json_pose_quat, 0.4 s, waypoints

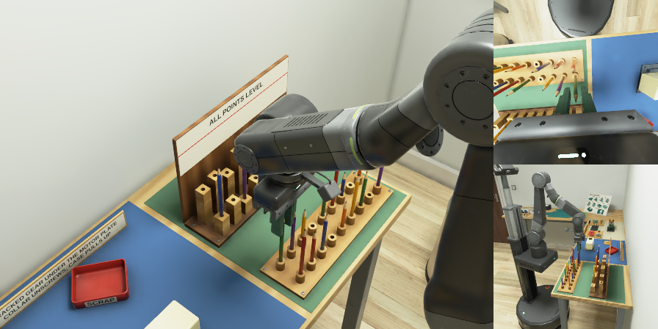R 440 16 128, 0 1 -100, -23 97 1, 20. Base. Camera -34 456 890, 57 -44 -69, -61 -79 -1
{"arm": {"position": [0.440, 0.016, 0.128], "rotation": [0.001, 0.117, -0.993, -0.004], "gripper": 0.020}, "base": [0.000, 0.000, 0.000]}

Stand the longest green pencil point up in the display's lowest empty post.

{"arm": {"rotation": [0.000, 0.115, -0.993, 0.000], "gripper": 0.004}, "base": [-0.001, 0.000, 0.000]}
